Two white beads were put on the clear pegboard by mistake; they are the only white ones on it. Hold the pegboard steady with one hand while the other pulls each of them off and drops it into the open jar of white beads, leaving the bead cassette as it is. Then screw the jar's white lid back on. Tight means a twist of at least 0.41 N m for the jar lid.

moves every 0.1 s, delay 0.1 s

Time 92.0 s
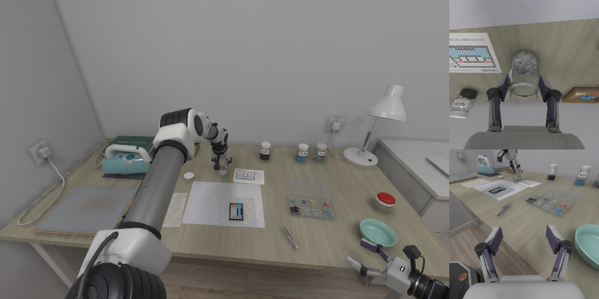C533 R601652342441525577579500561082e599580258 L497653456507593537402500518057e472561371

hold
hold
hold
hold
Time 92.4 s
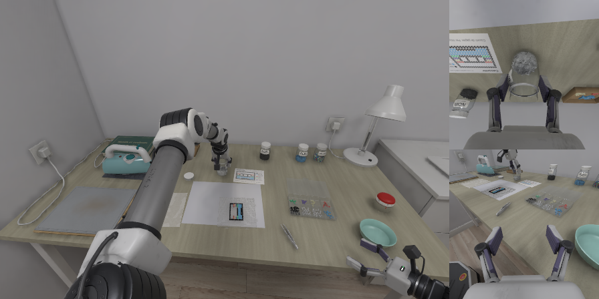C533 R601652342441525577579500561082e599580258 L497653456507593537402500518057e472561371

hold
hold
hold
hold
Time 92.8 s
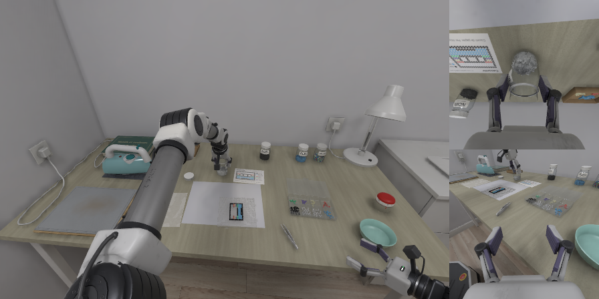C533 R601652342441525577579500561082e599580258 L497653456507593537402500518057e472561371

hold
hold
hold
hold
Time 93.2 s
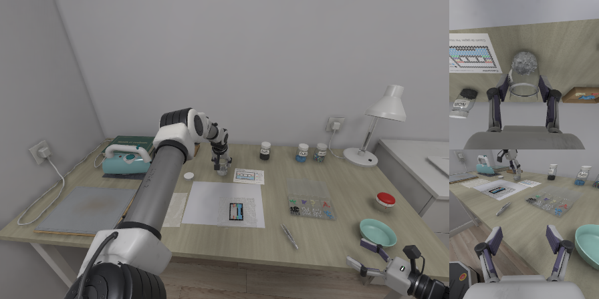C533 R601652342441525577579500561082e599580258 L497653456507593537402500518057e472561371

hold
L501489496
L505479492
L512468483
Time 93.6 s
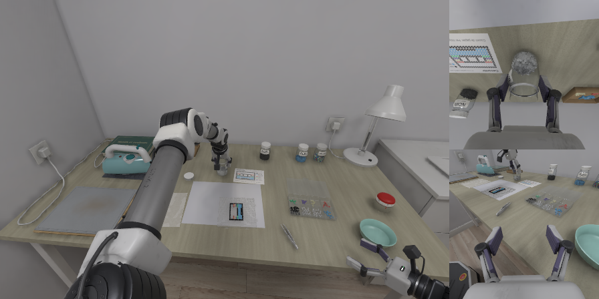C533 R601652342441525577579500561082e599580258 L497652456507593537402500518057e471560371

L520466473
L529471464500503500500
L536479458500505500500
L542489453500507500500
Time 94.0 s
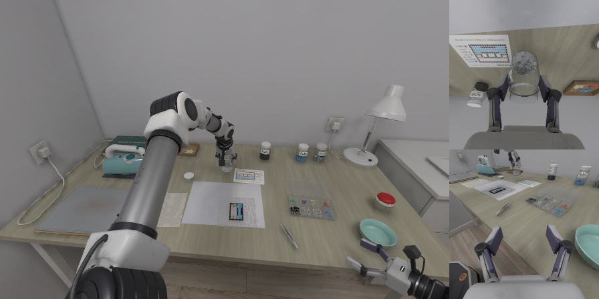C533 R601652342441525577579500561082e599580258 L504641448507592538402500519057e469548368

L546495450499508500500
L548499447499509500500
L548499447499510500500
L547499447499510500500
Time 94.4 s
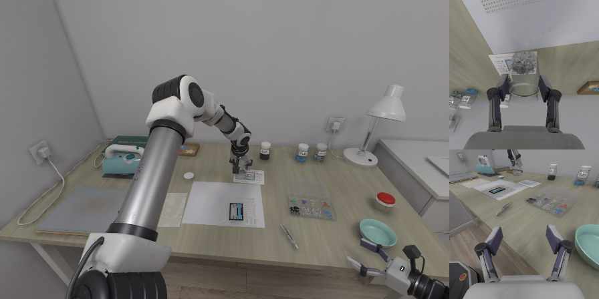C533 R600652342441525577579500561082e599580258 L521639431510592537404499528057e475538363

L547499447499510500500
L548500446499509499500
L548499447500509499500
L547499447500509499500
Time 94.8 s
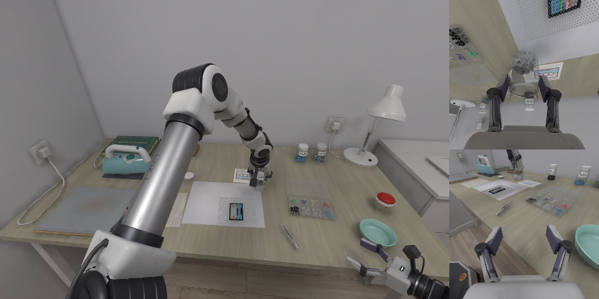C533 R600652342441525577579500561082e599580258 L538638413514593535408499540057e489531356

L547499447499510500500
L548500447499510500500
L548500447499510500500
L548500447500510499500
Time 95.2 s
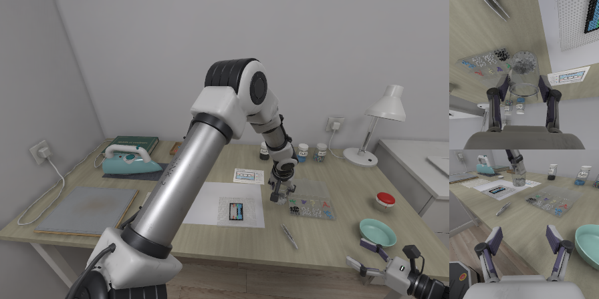C533 R600652342441525577579500561082e599580258 L556638394518593533413499550057e507527344

L547501447499510499500
L545502449499509499500
L543504452499508499500
L536509460500507499500
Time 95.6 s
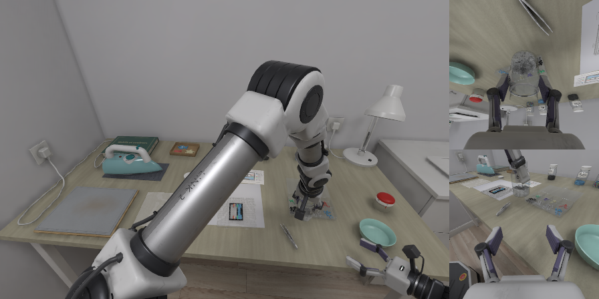C533 R600652342441525577579500561082e598580259 L574638375522593531420499560057e523526327

L529516467
L521521475
L516524479499501500500
L512522484
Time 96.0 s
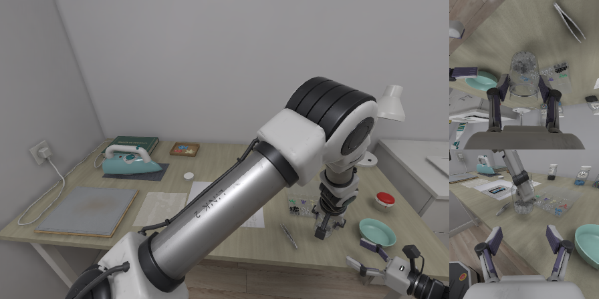C533 R600652342441525577579500561082e598580259 L585643363524592530423499564057e534530316

L509519488
L504514493
L501511496
hold
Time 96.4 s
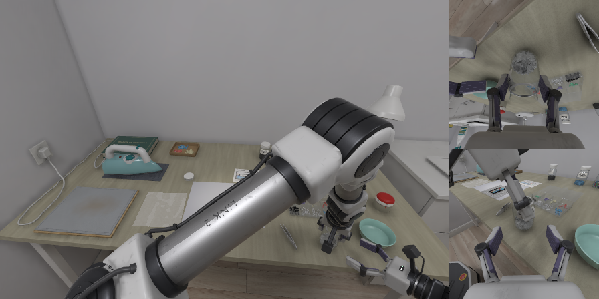C533 R600652342441525577579500561082e598580259 L589651358524593529424499565057e539536313

hold
L499499499
hold
hold
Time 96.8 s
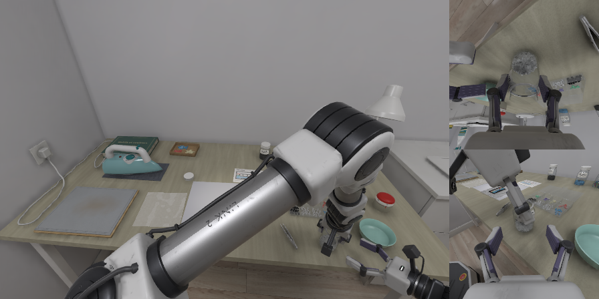C533 R600652342441525577579500561082e598580259 L589652358524593529424500565057e540537313

hold
hold
L499499501
hold
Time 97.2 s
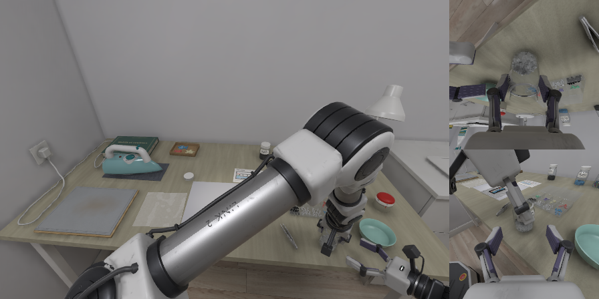C533 R600652342441525577579500561082e598580259 L589652358524593529424500565057e540537313

hold
hold
hold
hold
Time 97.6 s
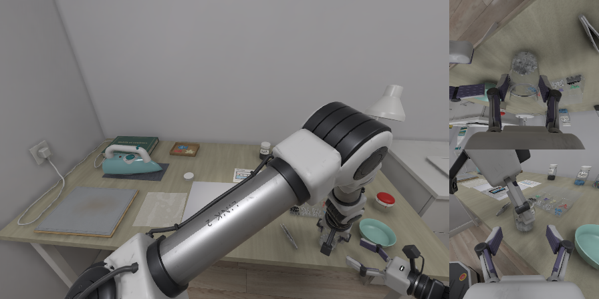C533 R600652342441525577579500561082e598580259 L589653358524593529424500565057e539537314

hold
hold
hold
hold
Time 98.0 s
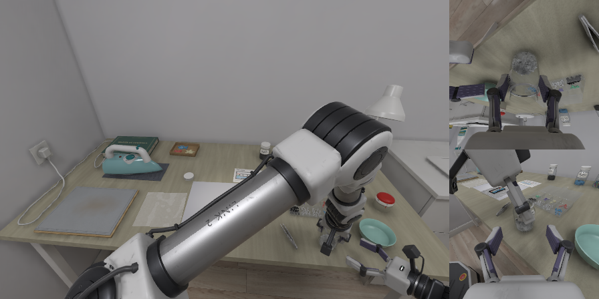C533 R600652342441525577579500561082e598580259 L589652358524593529424500565057e539537314

hold
hold
hold
hold
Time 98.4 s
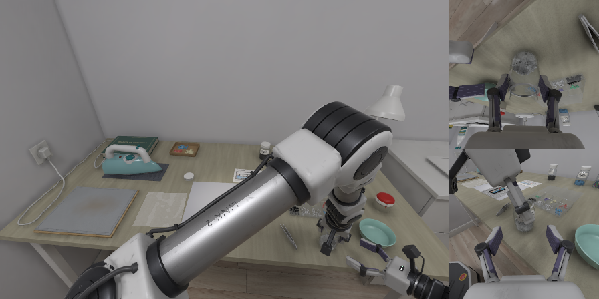C533 R600652342441525577579500561082e598580259 L589652358524593529424500565057e539537314

hold
hold
hold
hold
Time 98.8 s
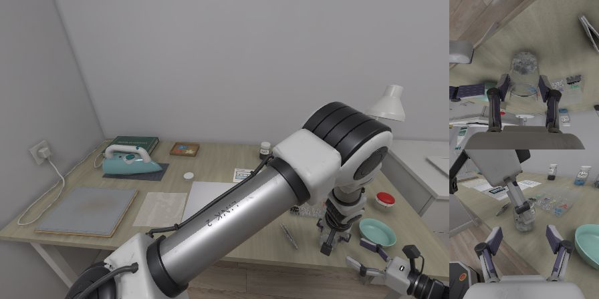C533 R600652342441525577579500561082e598580259 L589652358524593529424500565057e539537314

hold
hold
hold
hold
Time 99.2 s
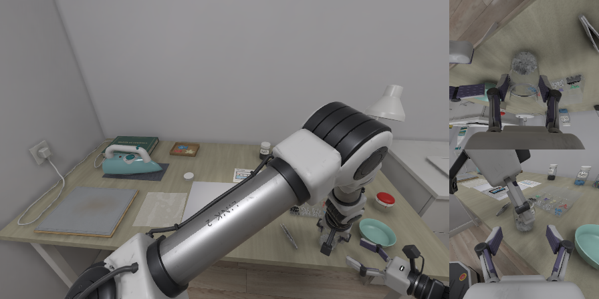C533 R600652342441525577579500561082e598580259 L589652358524593529424500565057e539537314

hold
hold
hold
hold
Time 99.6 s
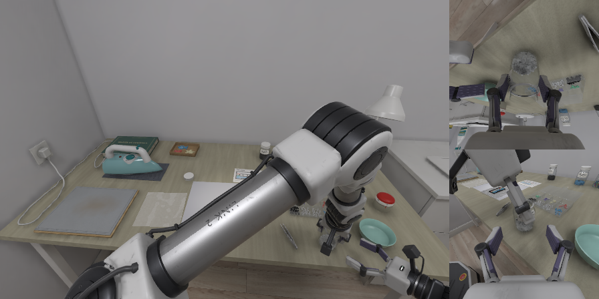C533 R600652342441525577579500561082e598580259 L589652358524593529424500565057e539537314

hold
hold
hold
hold
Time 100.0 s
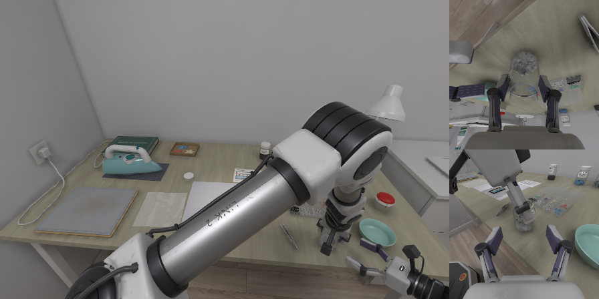C533 R600652342441525577579500561082e598580259 L589652358524593529424500565057e539537314

hold
hold
hold
hold
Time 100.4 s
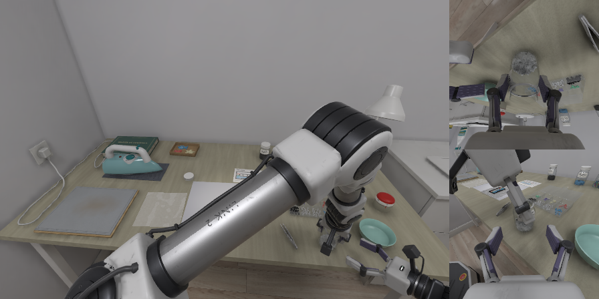C533 R600652342441525577579500561082e598580259 L589652358524593529424500565057e539537314

hold
hold
hold
hold
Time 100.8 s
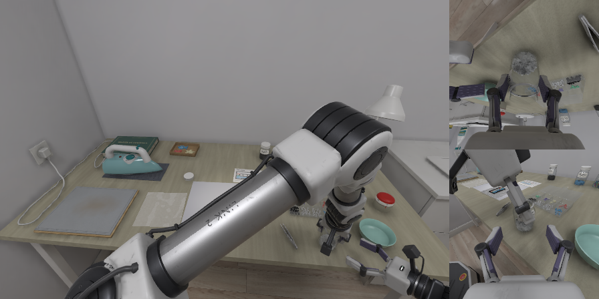C533 R600652342441525577579500561082e598580259 L589652358524593529424500565057e539537314

hold
hold
hold
hold
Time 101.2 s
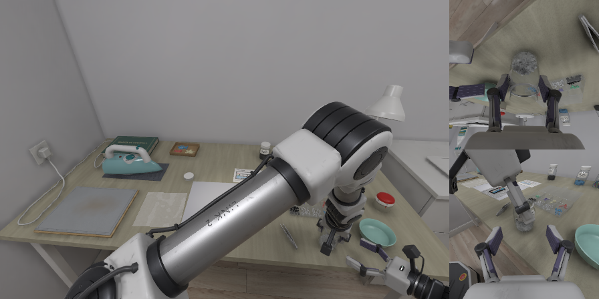C533 R600652342441525577579500561082e598580259 L589652358524593529424500565057e539537314

hold
hold
hold
hold
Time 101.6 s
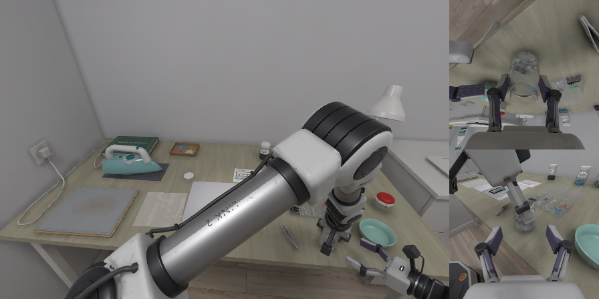C533 R600652342441525577579500561082e598580259 L589652358524593529424500565057e539537314

hold
hold
hold
hold
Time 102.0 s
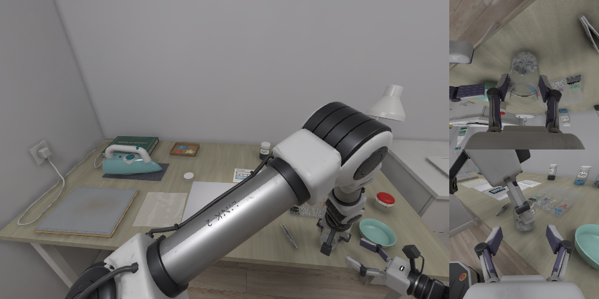C533 R600652342441525577579500561082e598580259 L589652358524593529424500565057e539537314

hold
hold
hold
hold
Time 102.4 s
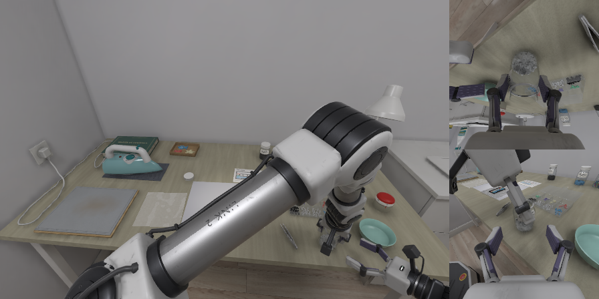C533 R600652342441525577579500561082e598580259 L589652358524593529424500565057e539537314

hold
L499500499500500500519
hold
hold
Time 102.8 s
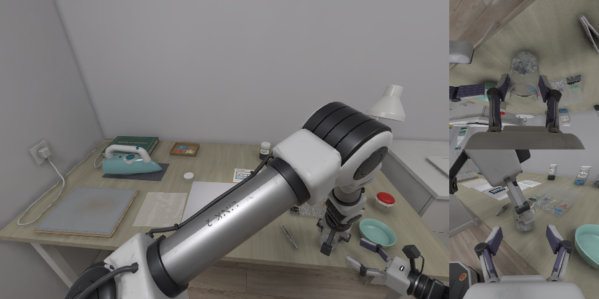C533 R600652342441525577579500561082e598580259 L589653358524593529424500565058e539537314

hold
hold
hold
L499492499499499501500
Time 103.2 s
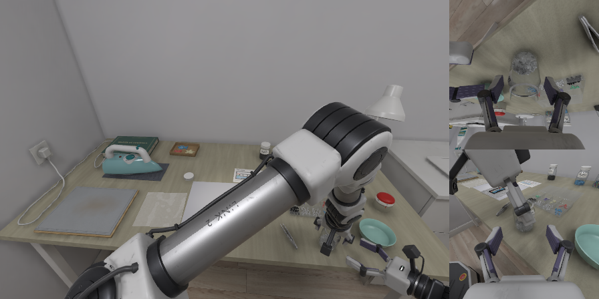C533 R600652342441525577579500561082e598580259 L589653358524593529424500565076e540538314

L497479497497497503500
L494466496494494504500
L491461496493493505500
L482466503493490504500
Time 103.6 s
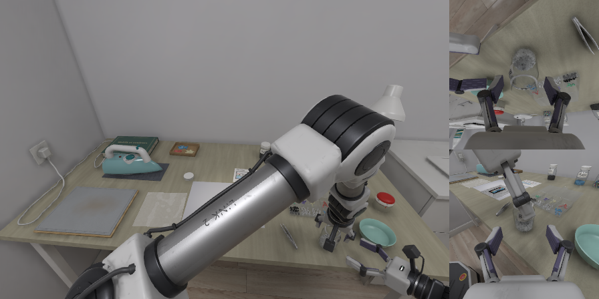C533 R600652342441525577579500561082e598580259 L588647357520594526422500562076e538533312

L468476516493486503500
R496501503 L454485528494481502500
R490504511 L446490535495479501500
R484507518 L443492537495478501500
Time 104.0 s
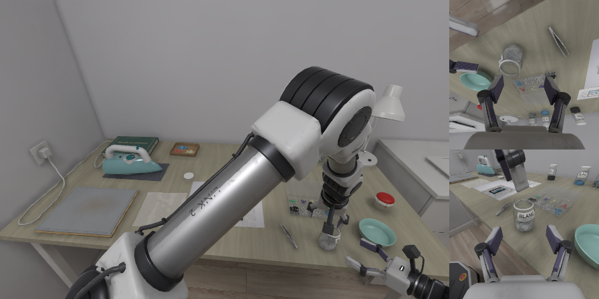C533 R600652343441524577579500561082e598580259 L578637363513597521412501548076e529525318

R481507521 L442492537495478501500
R481508521 L442493537495478502500
R482508521500501501500 L442493537496478502500
R483508520 L442493537496478502500
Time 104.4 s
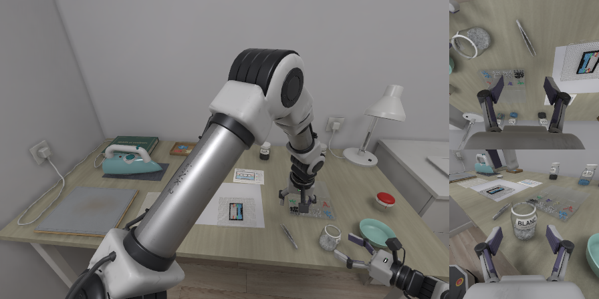C533 R594655350441525577579500561082e594586261 L557634376507598516403504522076e512521334

R485506517 L442492538496478502500
R487504513 L443494538496478502500
R490503510 L443496537497478502500
R493502507501500500481 L443498537497478502494
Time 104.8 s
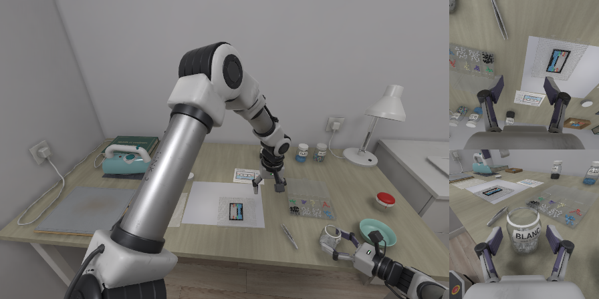C533 R589658357441524577580501561082e590593263 L537632390502599511400503494076e491522349

L443500537498478502500
R498499499500501500468 L444503538498478501500
R499498498500501500500 L444506538498478501500
R499498498 L444509538498478501500
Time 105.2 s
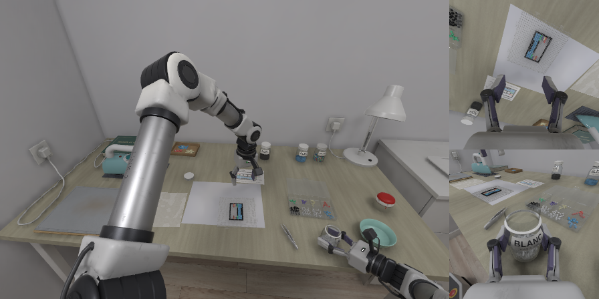C533 R587659359441524577580501560055e589596263 L516632404499600506406501467070e470529358

L445511538499479501500
R500499498500500500493 L446513538500479501500
L446515538500479500500
L444517538500479500500
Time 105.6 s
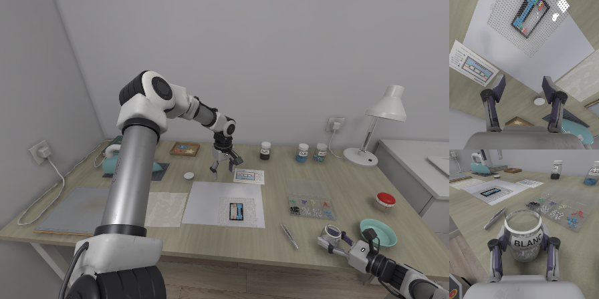C533 R587659359442524578580501560055e589595263 L496636419499600502418500443070e456539364

L444518538500479500500
L445517538500479501500
L446517538500479501500
L448517536500480501500
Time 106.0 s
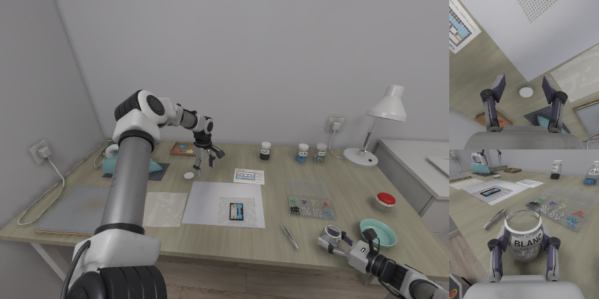C533 R588659359442524578580501560055e589595263 L476643433500600500436500423070e450551368

L454519532500483500500
L466521523501488500500
L481525512502493501500
L493522504
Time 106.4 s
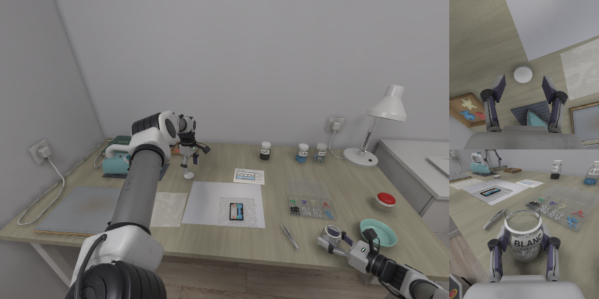C533 R588659359442524578580501560055e589595263 L459650446500600498455499411070e454567372

L499513500
hold
hold
L499498497500500500500
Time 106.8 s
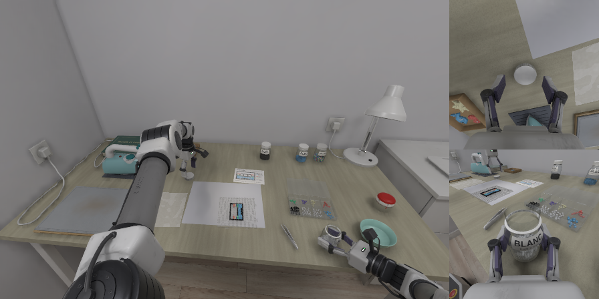C533 R587659359442524577580501560055e589595263 L458657448499600500457499410070e456574373

R499498498500500500504
hold
hold
hold
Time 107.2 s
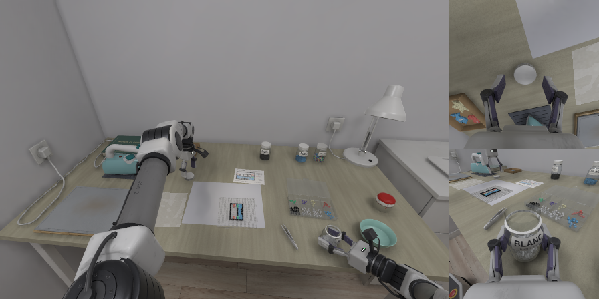C533 R587659359442524577580501560055e589595263 L458657448499600500457499410070e456574373

R499498497 L500498496
L500497494
R500498497
R500498497
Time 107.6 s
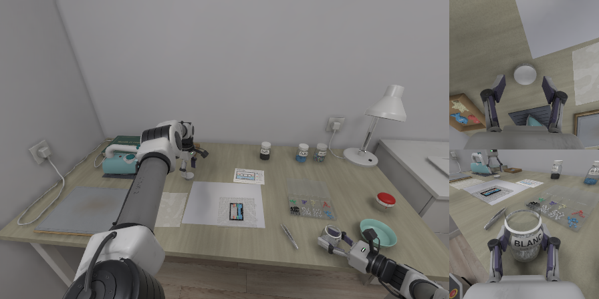C533 R587659359442524577580501560055e589595263 L458657447499600500457499410070e456573373

hold
L501498497
hold
R499498498
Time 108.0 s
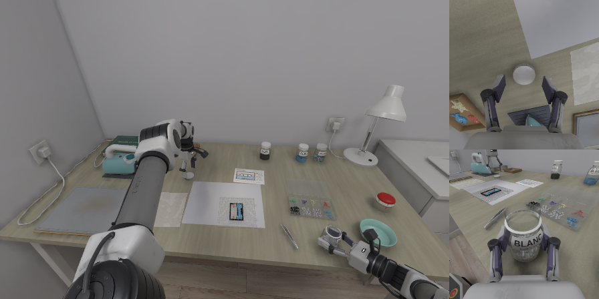C533 R588659359442524577580501560055e589595263 L458656447499600500457499410070e456573373

hold
hold
hold
hold
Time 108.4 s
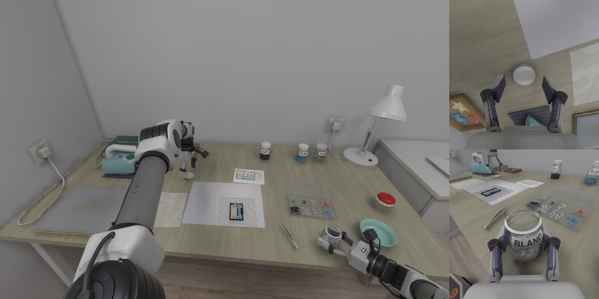C533 R587659359442524577580501560055e589595263 L458656447499600500457499410070e456573373

hold
hold
hold
hold
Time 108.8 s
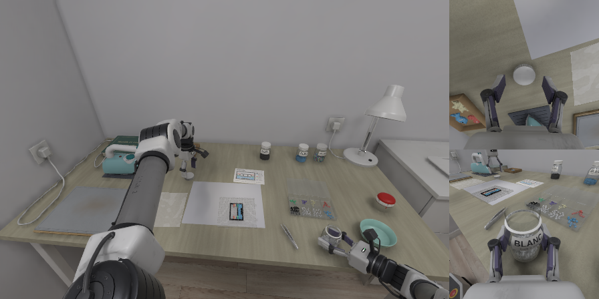C533 R587659359442524577580501560055e589595263 L458656447499600500457499410070e456573373

hold
hold
hold
hold
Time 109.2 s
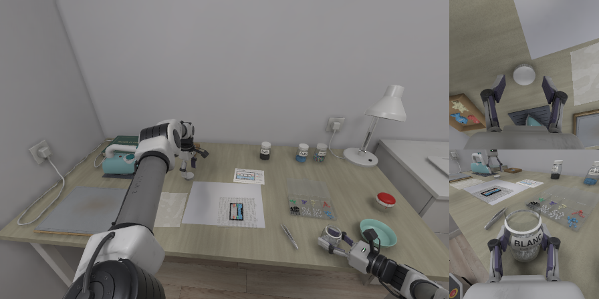C533 R587659359442524577580501560055e589595263 L458656447499600500457499410070e456573373

hold
hold
hold
hold
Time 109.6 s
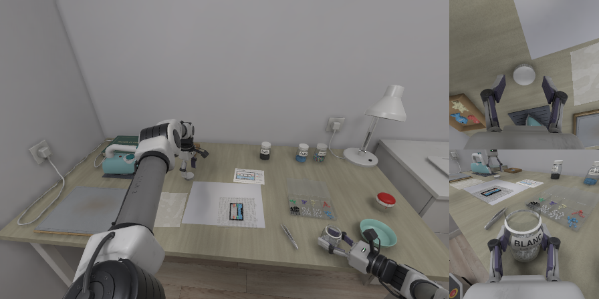C533 R587659359442524577580501560055e589595263 L458656447499600500457499410070e456573373

hold
hold
hold
hold
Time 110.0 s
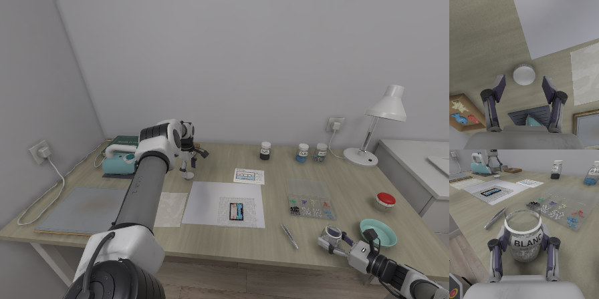C533 R587659359442524577580501560055e589595263 L458656447499600500457499410070e456573373

hold
hold
hold
hold
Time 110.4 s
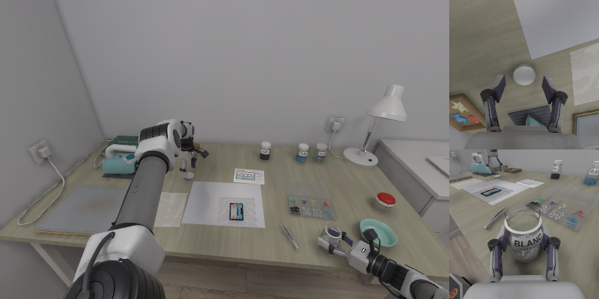C533 R587659359442524577580501560055e589595263 L458656447499600500457499410070e456573373

hold
hold
hold
hold
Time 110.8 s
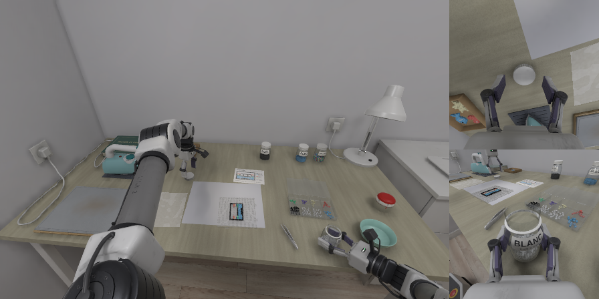C533 R587659359442524577580501560055e589595263 L458656447499600500457499410070e456573373

hold
hold
hold
hold
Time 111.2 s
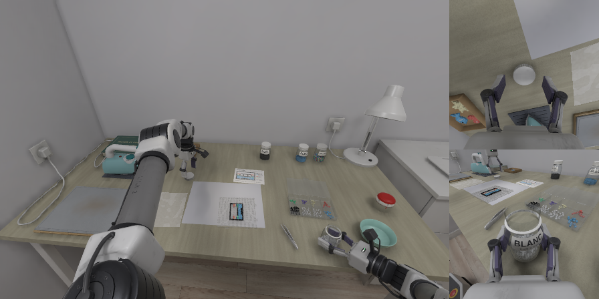C533 R587659359442524577580501560055e589595263 L458656447499600500457499410070e456573373

hold
hold
hold
hold
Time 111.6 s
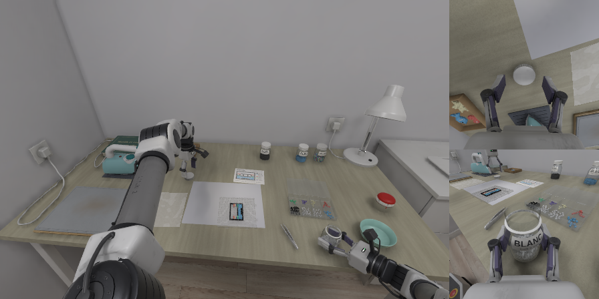C533 R587659359442524577580501560055e589595263 L458656447499600500457499410070e456573373

hold
hold
hold
hold
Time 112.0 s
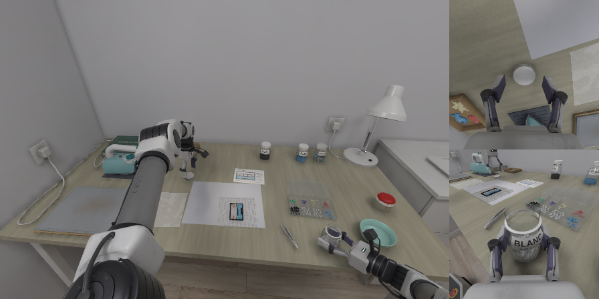C533 R587659359442524577580501560055e589595263 L458656447499600500457499410070e456573373

hold
hold
hold
hold
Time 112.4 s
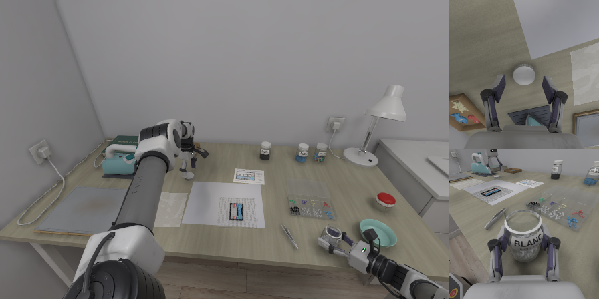C533 R587659359442524577580501560055e589595263 L458656447499600500457499410070e456573373

hold
L498505497500500500492
L497511497
L497515497
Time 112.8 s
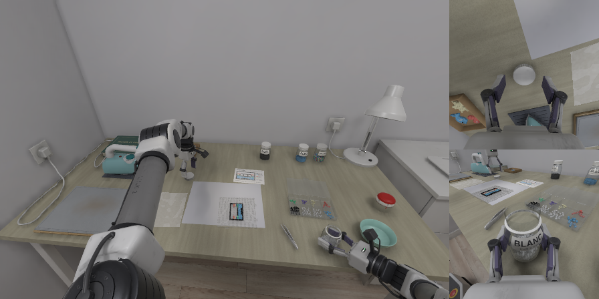C533 R587659359442524577580501560055e589595263 L458657447499600500457499410065e456573373

L498513498
L499510497
L500506497
L500503497
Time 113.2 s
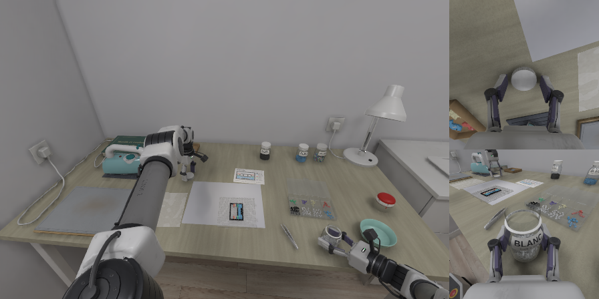C533 R587659359442524577580501560055e589595263 L457663447499600499457499410062e457579373

L500500497
hold
L500497497501500500460
L500497496501500500460
